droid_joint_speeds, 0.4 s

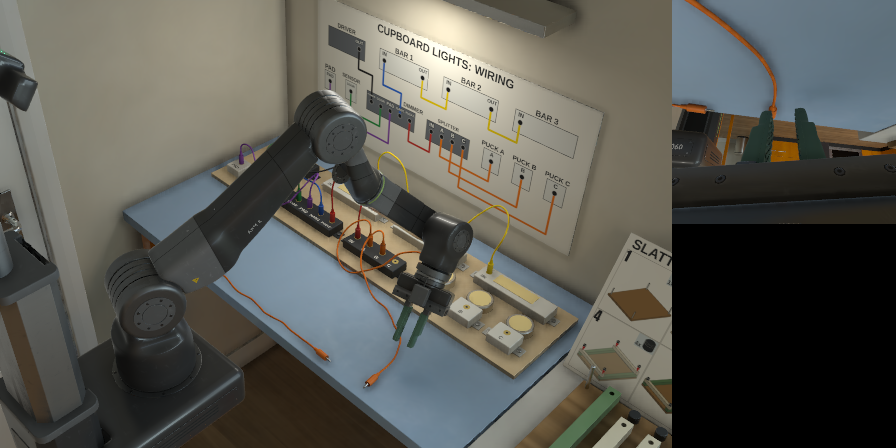R joints 20 62 72 -17 82 -29, 458 -277 59, -63 -8 -78, 26 -96 -10, 21. Torso joints 503. Camera -469 -955 1233, 57 54 -61, 69 -72 1

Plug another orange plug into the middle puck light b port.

[0.13, 0.25, -0.29, 0.10, 0.59, 0.48, 0.81, 0.000]
